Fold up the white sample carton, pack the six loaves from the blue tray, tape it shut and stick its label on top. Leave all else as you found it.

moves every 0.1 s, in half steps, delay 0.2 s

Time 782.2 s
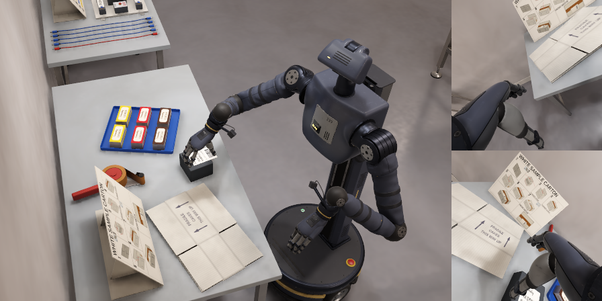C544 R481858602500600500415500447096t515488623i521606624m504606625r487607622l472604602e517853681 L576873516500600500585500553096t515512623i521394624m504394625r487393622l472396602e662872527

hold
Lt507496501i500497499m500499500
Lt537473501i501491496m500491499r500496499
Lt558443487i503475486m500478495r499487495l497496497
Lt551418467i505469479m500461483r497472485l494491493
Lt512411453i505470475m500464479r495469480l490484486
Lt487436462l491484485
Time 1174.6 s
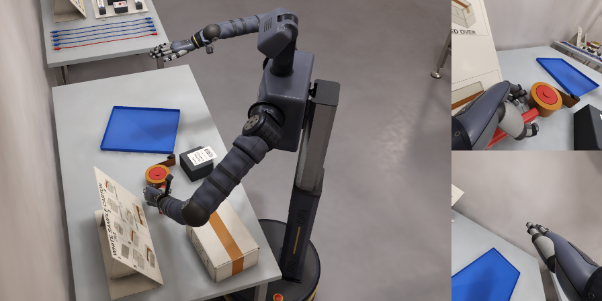C544 R448810694460591492410459482030t556604574i526644597m504653602r482645598l461623585e561779736 L439891589524562575597493475055t515488624i521419625m504418625r487418621l471416609e480808496

L499502498
hold
L500502500
hold
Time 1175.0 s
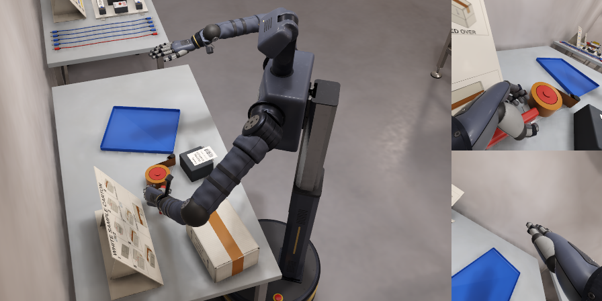C544 R448810694460591492410459482030t556604574i526644597m504653602r482645598l461623585e561779736 L438891589523562575597493475055t515488624i521419625m504418625r487418621l473416610e480807496

hold
L500488500t500505500i500495500m500495500r500495500l500495499
L500478500t500513500i500487500m500487500r500487500l500488497
L500470500498498501500t500520500i500482501m500479500r500483500l499483494
L501464504t500524496i500476496m500477498r500477498l499480490
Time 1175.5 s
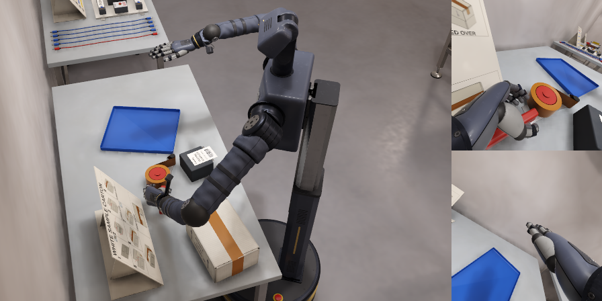C544 R448810694460591492410459482030t556604574i526644597m504653602r482645598l461623585e561779736 L438889589523562575597493475059t515490624i521416625m504416625r487415622l473413609e480807495

L503462503496498501500t500522493i500475490m500478494r500474491l500480487
L507462515494498502500t501523488i500473483m501477487r501476488l498477480
L503470509491494503500t499522485i500479484m500479485r500479486e587574502
L493472504487488505500e570560512
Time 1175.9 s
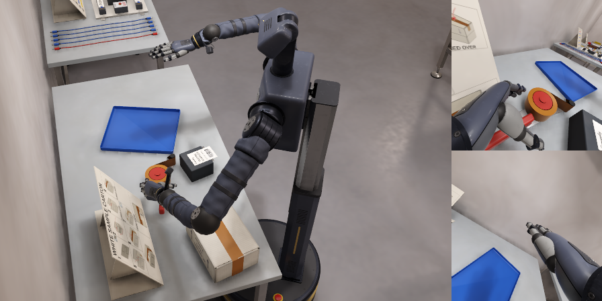C544 R448810694460591492410459482030t556604574i526644597m504653602r482645598l461623585e561779736 L438883590522563574597494476096t515514622i521392623m504391623r487391619l472393601e488811491

L492474503485486505500t499507492m500492494r500493494l498495494e552546516
L494476515477482508500
L494478527467474509500
L493482536461468509500l499497496
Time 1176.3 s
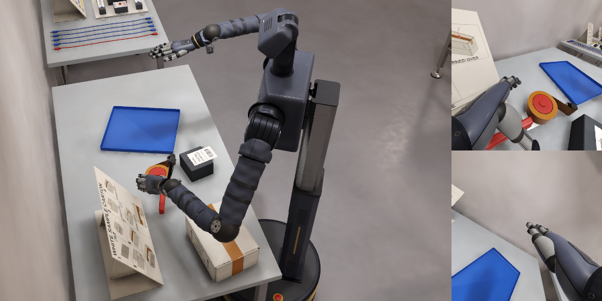C544 R448810694460591492410459482030t556604574i526644597m504653602r482645598l461623585e561779736 L439877591516570569598494483096t514536607i521371608m504371609r487370606l471379588e503824492

L491486541458468508500
L490492546459468503500
L491496549458468502500
L491498549458470500500e463524620
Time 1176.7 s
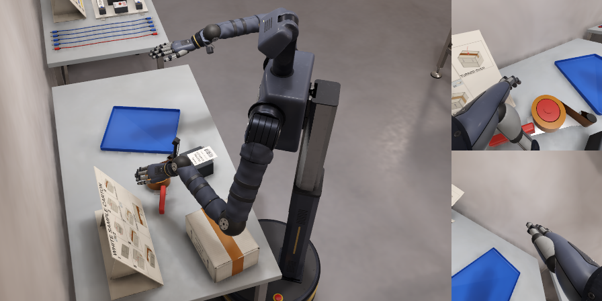C544 R448810694460591492410459482030t556604574i526644597m504653602r482645598l461623585e561780736 L436874597497589546600499509096t515536606i521371607m504369608r488369604l470377585e510838508

L494498551457470498500e455510623
L493500549456470494500
L493502549457470491500
L493506542459472491500
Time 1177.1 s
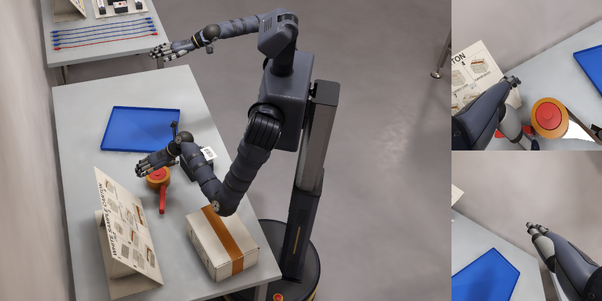C544 R448810693460591492410459482030t556604574i526644597m504653602r482645598l461623585e561779736 L434875606491598516595504532096t515536606i521371607m504369608r488369604l470376585e504844533

L493512536463474489500e460470605
L496512527471478491500e461468577
L497508516481486494500e468472549
L498506507489492498500e483484525
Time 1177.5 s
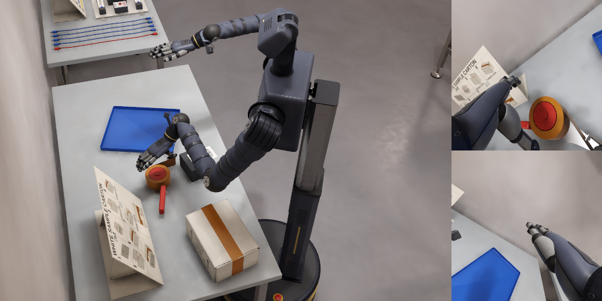C544 R448810694460591492410459482030t556604574i526644597m504653602r482645598l461623585e561779736 L433877613498599487587509549096t515536606i521371607m504369608r488369604l470376585e496840558

hold
hold
hold
hold
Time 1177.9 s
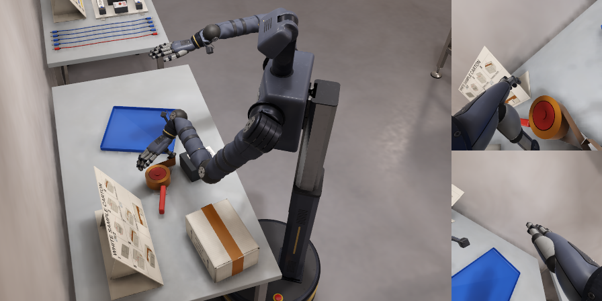C544 R448810694460591492410459482030t556604574i526644597m504653602r482645598l461623585e561780736 L433877614500598480584511553096t515536606i521371607m504369608r488369604l470376585e491836565

L499514498e494496496
L497530499e487492494
L497546497500498500500e481490494
L497556497502496499500e480490496
L497556497e483490499
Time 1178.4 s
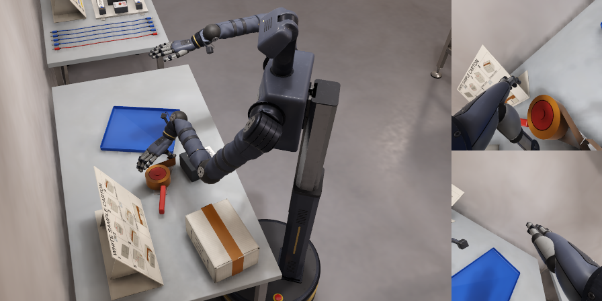C544 R448810694460591492410459482030t556604574i526644597m504653602r482645598l461623585e561779736 L433881614500598479584511553096t515536606i521371607m504369608r488369604l470376585e490835564

L497548499e486490503
L500538500e487490505
L500532500e489490504
L500524500500500500500e491492503
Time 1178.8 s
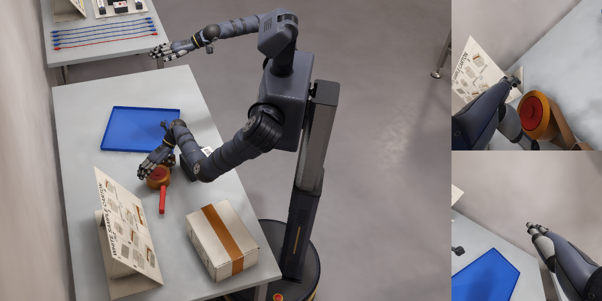C544 R448810694460591492410459482030t556604574i526644597m504653602r482645598l461623585e561779736 L432892613501598480583510555096t515536606i521371607m504369608r488369604l470376584e487833564

L500516500e492496503
Le496498501
hold
hold
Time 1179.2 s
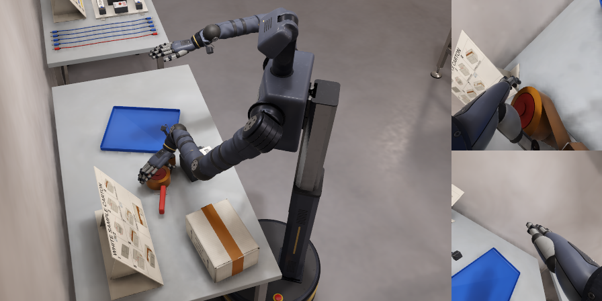C544 R448810694460591492410459482030t556604574i526644597m504653602r482645598l461623585e561780736 L432897613501598480583511555096t515536606i521371607m504369608r488369604l470376584e485832565

hold
Lt500493507i500508507m500509507r500508507l502508509
Lt500488510i500512510m500512510r500512510l502511511
Li500512510m500512510r500512510l502511511
Lt501496504i500513509m500512509r500512509l501511509
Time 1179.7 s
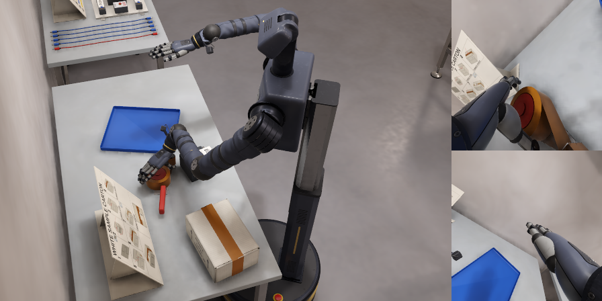C544 R448810694460591492410459482030t556604574i526644597m504653602r482645598l461623585e561780736 L432898613501598480583510555096t515535607i521372608m504371609r488371606l470377586e484831565

L499502498t501507494i500514508m500513508r500512508l500511508
L499502498i500514507m500513506r500513506l500510507
Li500502500m500514503r500514503l500510506
Li500500499m500513501r500513501l500508504
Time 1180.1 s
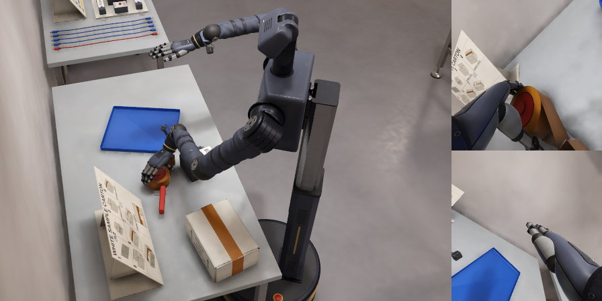C544 R448810694460591492410459482030t556604574i526644597m504653602r482645598l461623585e561780736 L432897614501598480583510554096t515526615i521385620m504385621r488384617l472390598e484831565

Li500503501m500500501r500504500l500502501
Lt500489507i500511504m500502501
Lt501476513i499520506m500507501r500497500
Lt501468516i499524506m500512501r500501501
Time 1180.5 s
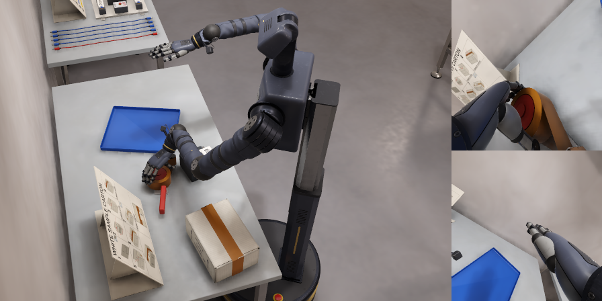C544 R448810694460591492410459482030t556604574i526644597m504653602r482645598l461623585e561780736 L432897613501598480583511554096t515536607i521390621m504397625r488401621l472402606e484831565

Lt501471512i499523505m500513501r500504501
Lt501470508i499532502m500522498r500506501l500505502
Lt500469506i499533502l501508504
Li499532502m501523498r500503500
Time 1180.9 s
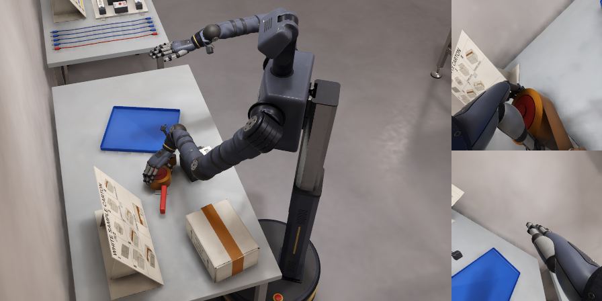C544 R448810693460591492410459482030t556604574i526644597m504653602r482645598l461623585e561780736 L432897613501598480583511555096t515519619i521396624m504399626r488400622l472400604e484831565

Lt500469505r500503500
hold
hold
Lt498473503i499530502m501525498r500505501
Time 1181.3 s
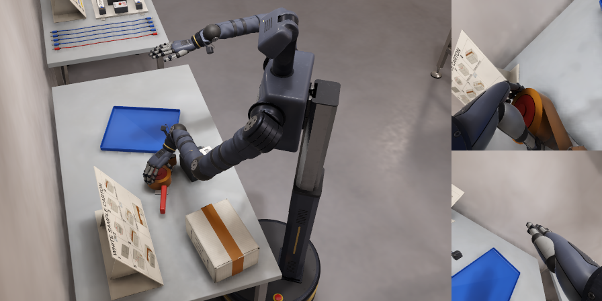C544 R448810693460591492410459482030t556604574i526644597m504653602r482645598l461623585e561780736 L432897613501598480583510554096t516516621i521399624m503399626r488403622l473407608e484831565

hold
Lt497475503
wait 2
L491504499498504501500t497475503m502528499
L484504501499508503500e487490500
L477504506499512503500e482486502
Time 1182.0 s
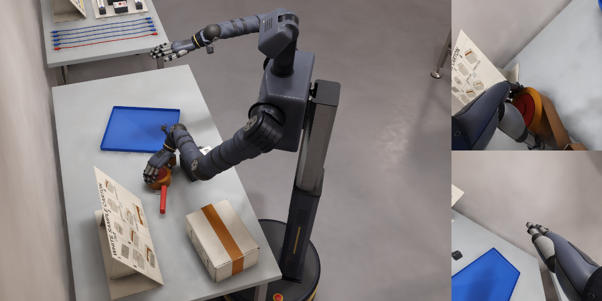C544 R448810694460591492410459482030t556604574i526644597m504653602r482645598l461623585e561780736 L433897614502598481584509554096t516514622i521396623m503396625r487400622l473408608e484832565

L477504512499514503500e482484504
L481504517499516503500e487486506
L488504521499518503500e490488508
L496504527499520503500e492490507
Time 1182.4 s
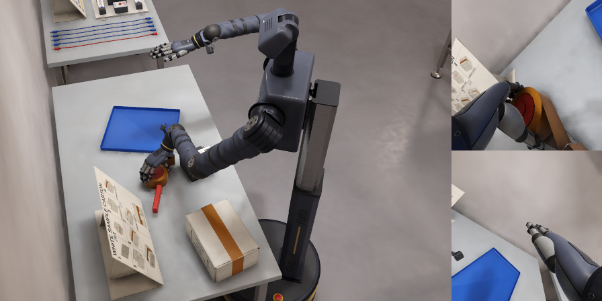C544 R448810693460591492410459482030t556604574i526644597m504653602r482645598l461623585e561780736 L429897616500598480588510546096t515515622i521395623m503396625r487400622l473408608e481829565

L505504528499518503500i499534504m502530499e494494506
L510504528501518502500e496496506
L512504530501518502500e496494508
L512504528499518503500e497492510
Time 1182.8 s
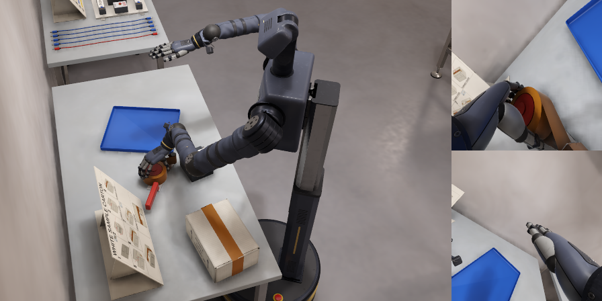C544 R448810693460591492410459482030t556604574i526644597m504653602r482645598l461623585e561780736 L428897620497598480593510534096t515514622i521395623m503395625r487399622l473408608e479827566

L512504528499516503500e498494511
L510504524499514503500e499496511
L508504523501512502500
L506504517501510502500
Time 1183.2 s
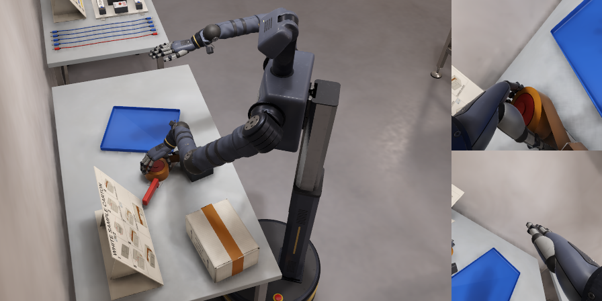C544 R448810693460591492410459482030t556604574i526644597m504653602r482645598l461623585e561779736 L430897626495598481597510523096t516514622i521394623m504395625r487399622l473408608e478825567

L505504513
hold
L501504504499502503500t498474503i499536504
hold
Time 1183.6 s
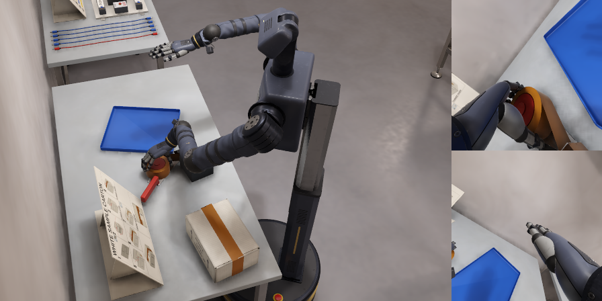C544 R448810693460591492410459482030t556604574i526644597m504653602r482645598l461623585e561779736 L431897629494598481598510518096t516514622i521394623m504395625r487399622l473408608e478825568

hold
L502504506501502502500
L503504509501504502500i498537504r501507502
L505504513501506502500
L506504517499508503500
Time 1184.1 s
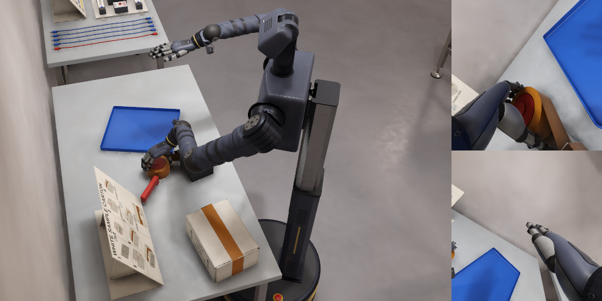C544 R448810693460591492410459482030t556604574i526644597m504653602r482645598l461623585e561779736 L431897629494598481598510517096t516514622i521394623m504395625r487399622l473408608e478825568

L506504519499508503500i499538503m502530499r500506501
L506504517501510502500
L503504514501512502500
L502504512501512502500
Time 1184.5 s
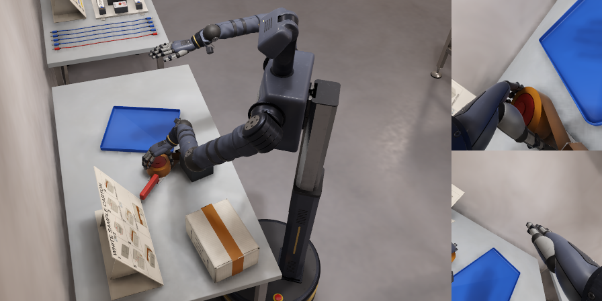C544 R448810693460591492410459482030t556604574i526644597m504653602r482645598l461623585e561779736 L431897631493598481599510513096t516514622i521394623m504395625r488399623l473408608e478824570

L499504511501514502500
L496504508501514502500
L491504503501512502500
L485504501501512502500
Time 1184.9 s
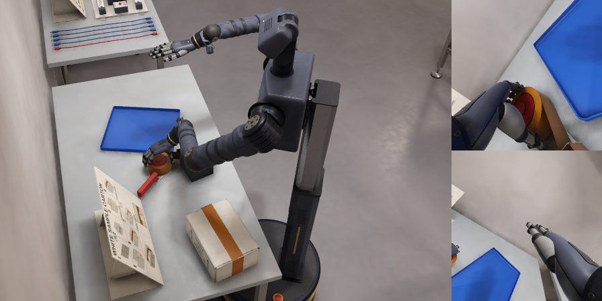C544 R448810693460591492410459482030t556604574i526644597m504653602r482645598l461623585e561779736 L432897634491598482599510504096t516514622i521395623m504395625r488399622l473408608e478824569

L478504497499510503500
L468504494501508502500
L463504491501508502500
L460504488501508502500
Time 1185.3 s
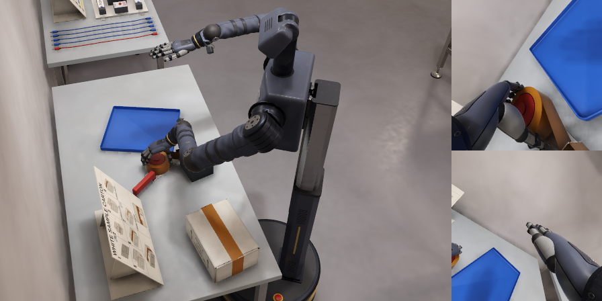C544 R448810694460591492410459482030t556604574i526644597m504653602r482645598l461623585e561779736 L430897635490598483600510497096t517514622i522395623m504395625r488399622l473408608e477824568

L459504486501510502500
L459504484501512502500
L458504483501514502500
L459504478501516502500e482488477
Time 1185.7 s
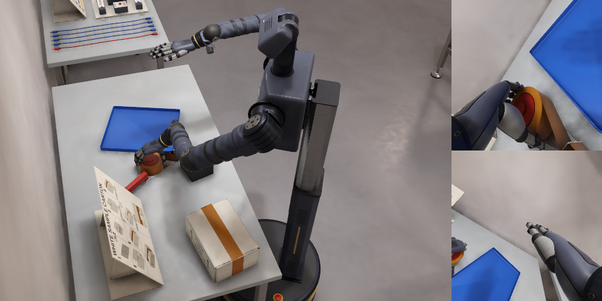C544 R448810694460591492410459482030t556604574i526644597m504653602r482645598l461623585e561779736 L422897633489598484599509490096t517514622i522395623m504395625r488399622l473408608e475822567

L457504474501518502500e480488471
L460504476501518502500
L459504474501518502500
L459504474501520502500
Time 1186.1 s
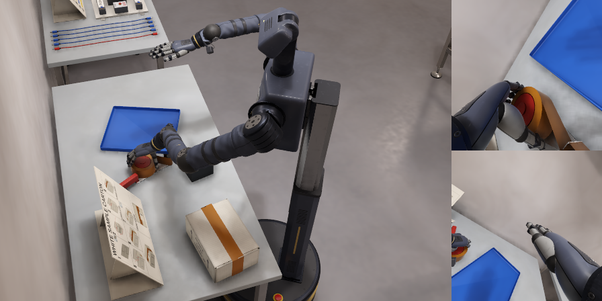C544 R448810694460591492410459482030t556604574i526644597m504653602r482645598l461623585e561779736 L414897630487598485597510479096t517514622i522395623m504395625r488399622l473408608e471819562

L457504472501520502500
L457504474501518502500
L459504474501518502500
L459504474503518501500
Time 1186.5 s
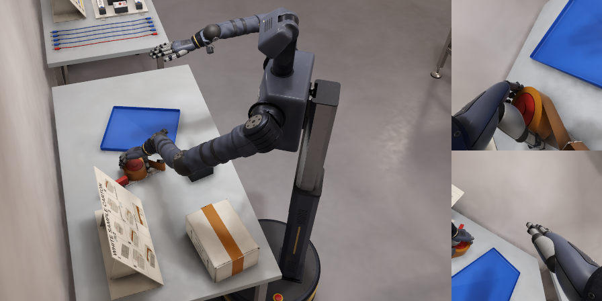C544 R448810694460591492410459482030t556604574i526644597m504653602r482645598l461623585e561780736 L407897626486598486594509468096t517514622i522395623m504395625r488399622l473408608e468818558

L459504472501518502500
L459504474501518502500
L461504477501512502500
L463504479501508502500
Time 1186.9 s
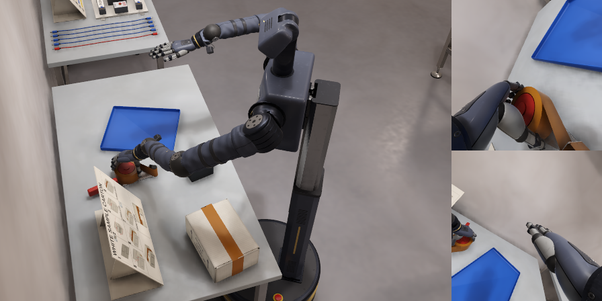C544 R448810694460591492410459482030t556604574i526644597m504653602r482645598l461623585e561780736 L397897621484598488589509455096t517514622i522395623m504395625r488399622l473408608e466815555

L466504482
L469504483
L475504488503500501500
L482504491
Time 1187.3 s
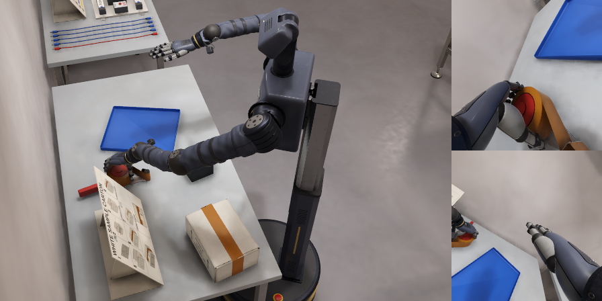C544 R448810694460591492410459482030t556604574i526644597m504653602r482645598l461623585e561780736 L390897617483598489586509449096t517514622i522395623m504395625r488399622l473408608e465813556

L489504493
hold
hold
hold
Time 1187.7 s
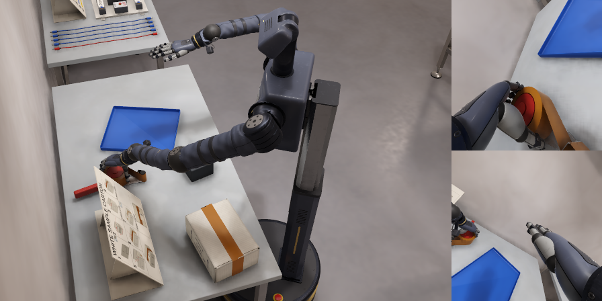C544 R448810694460591492410459482030t556604574i526644597m504653602r482645598l461623585e561780736 L387897615483598490586510449096t517514622i522395623m504395625r488399622l473408608e465813558

L500500500500500500500
hold
hold
hold
Lt497476504i498529504m501520501r501505501
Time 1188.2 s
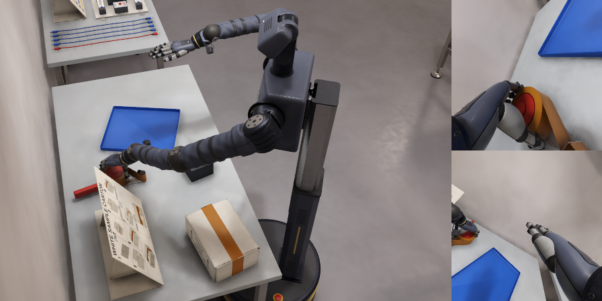C544 R448810694460591492410459482030t556604574i526644597m504653602r482645598l461623585e561780736 L387897615483598489586509449096t517514622i522395623m504395625r488399622l473408608e465813558

Lt498490502i499515503m501512501r500502501
Lt500501500i500500501m500499500r500499500
Lt500501500i500499500m500499500r500499500l500498499
Lt500502500i500499499m500498499r500498500l500497499
Lt501500500i500500498m500497498r500496499l500496498
Lt500503498i500490493m500492494r500489495l499489495
L497502499t499510492i499484488m500483488r500483490l500480487
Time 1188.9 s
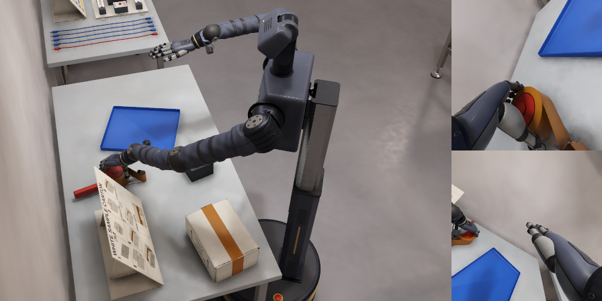C544 R448810694460591492410459482030t556604574i526644597m504653602r482645598l461623585e561780736 L387897615483598489586509449096t517521620i522390621m504393625r488397622l473406607e465813558

Lt503519483i499481487m500484488r500477484l497472479
Lt497518481i499488492
Lt495510487m500492493
Lt496501498m500495496r500496497l499496495
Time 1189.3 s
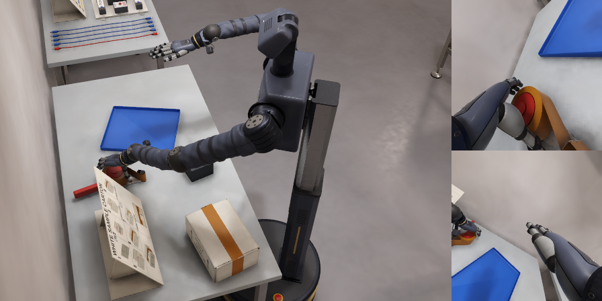C544 R448810694460591492410459482030t556604574i526644597m504653602r482645598l461623585e561780736 L387897615483598490586509449096t517528615i522379613m504381617r488384616l473392600e465813558

Lt499499501l499497496
Lr500499499
Lt501499501
hold
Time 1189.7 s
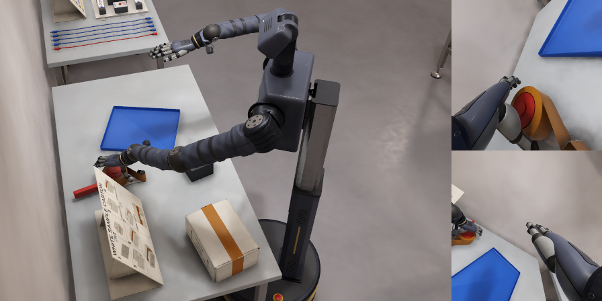C544 R448810694460591492410459482030t556604574i526644597m504653602r482645598l461623585e561780736 L386897615483598490586510449096t514537605i521370607m504370608r488369605l470377586e465813558

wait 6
R500498500 L500484500501500502500
R500494500 L499466498
R500490500 L501438497
R501488497 L509418501
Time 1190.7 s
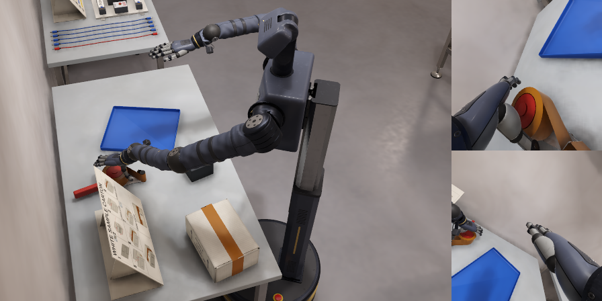C544 R448810694460591492410459482030t556604574i526644597m504653602r482645598l461623585e561780736 L387895615482598490586510449096t515536606i521370607m504370608r488369604l470377585e464813557

R501490497 L525406506
R500492500 L544408512e481462443
L563414519
L575420521
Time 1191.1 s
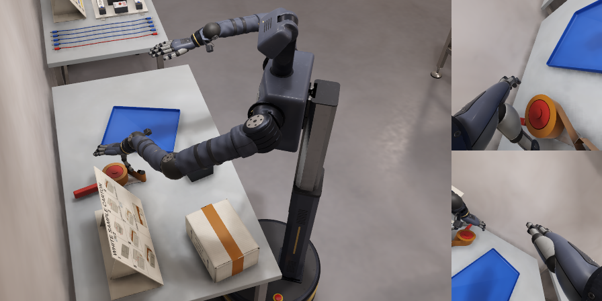C544 R448808693460591492410459482030t556604574i526644597m504653602r482645598l461623585e561779736 L389880616482598490586511450096t515536606i521370607m504370608r488369604l470376585e460807545

L582424523
L582426523
L584428524e491478492
L584430522e489476499
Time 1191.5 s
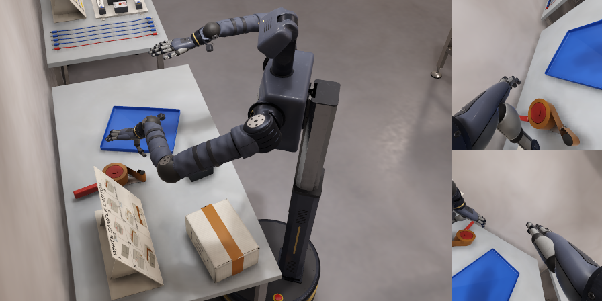C544 R448807694460591492410459482030t556604574i526644597m504653602r482645598l461623585e561779736 L404863620482598490586511450096t515536606i521370607m504370608r488369604l470376585e458802536

L572434512e491478499
L555440494e494478487
L528450463
L500460432
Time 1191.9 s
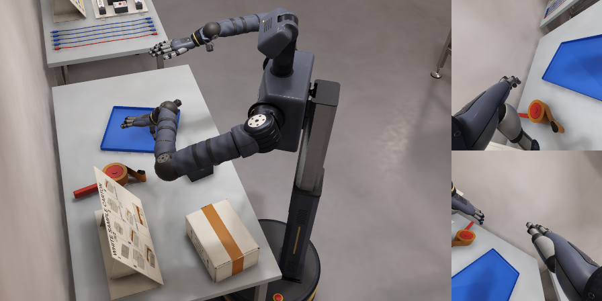C544 R448807694460591492410459482030t556604574i526644597m504653602r482645598l461623585e561779736 L420848624481598491586511450096t515536606i521370607m504370608r488369604l470376585e456798535

L482466409
L477472396
L476472392e529466399
L478472393e535462404
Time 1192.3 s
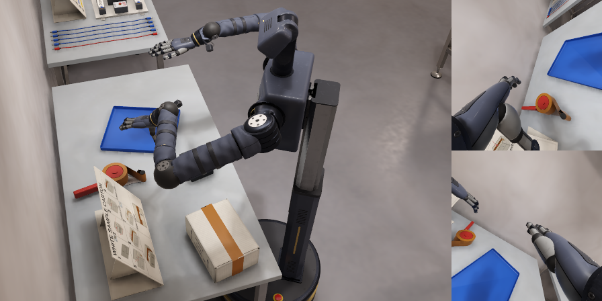C544 R448807694460591492410459482030t556604574i526644597m504653602r482645598l461623585e561779736 L422838609482598490586511450096t515536606i521370607m504370608r488369604l470376585e457793522

L483472394e544462405
L489474392
L492472391
L496472389
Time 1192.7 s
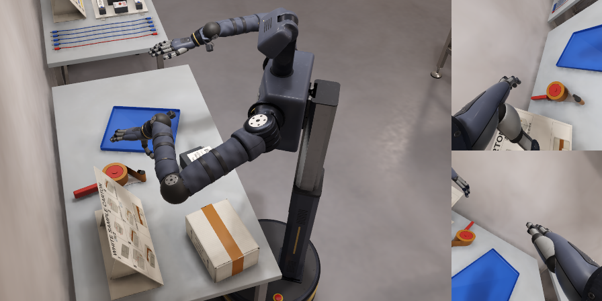C544 R448807694460591492410459482030t556604574i526644597m504653602r482645598l461623585e561779736 L417832586482598490586511449096t515536606i521370607m504370608r488369604l470376585e465786501

L498474389
L503474391
L507474396
L508476406
